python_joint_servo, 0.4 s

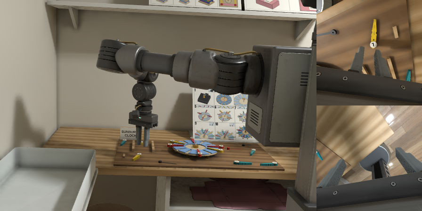R joints 134 43 -118 132 -72 26 -154, 402 -284 258, 0 0 -100, -50 -87 0, 110. L joints 103 68 -117 106 -74 1 92, 436 490 68, 0 0 -100, 58 82 0, 22. Torso joints 707. Camera -963 526 488, 98 -6 -19, -6 -100 5
right.servo_j([2.342, 0.745, -2.061, 2.303, -1.249, 0.452, -2.696])
right.gripper.move(0.110)
left.servo_j([1.794, 1.183, -2.037, 1.851, -1.296, 0.011, 1.608])
left.gripper.move(0.022)
torso.move(0.707)

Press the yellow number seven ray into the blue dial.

right.servo_j([2.342, 0.744, -2.060, 2.305, -1.249, 0.452, -2.694])
left.servo_j([1.731, 1.241, -2.035, 1.836, -1.251, -0.030, 1.736])
